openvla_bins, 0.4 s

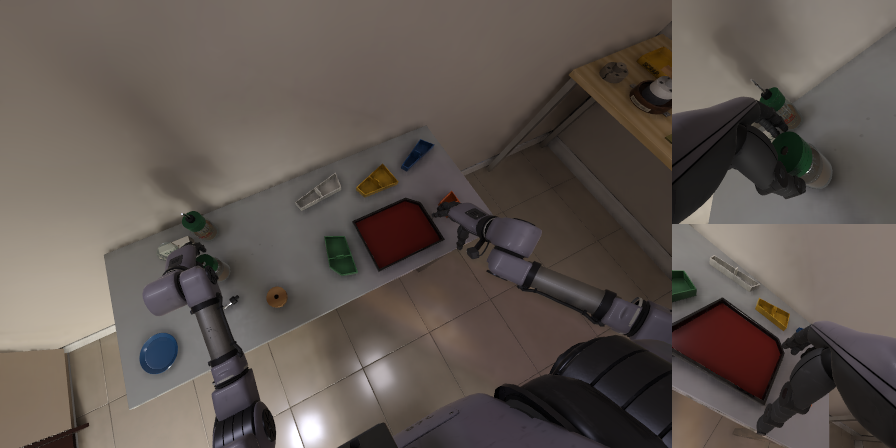R 334 16 796, 0 36 93, -43 -84 33, 96, tips 15 -12 123, 26 105 124, 5 106 125, -16 106 122, -40 102 103. L -386 117 784, 0 33 94, 43 85 -30, 72, tips 15 -3 124, 24 -90 125, 5 -90 125, -11 -40 65, -27 -38 59. Base. Camera 895, 0 -36 -93

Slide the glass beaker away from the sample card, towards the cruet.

128 128 128 128 128 128 255 128 128 128 128 128 128 128 128 128 128 128 128 128 128 128 120 114 102 126 128 128 216 128 130 128 128 125 128 128 126 128 128 128 128 128 128 128 128 128 128
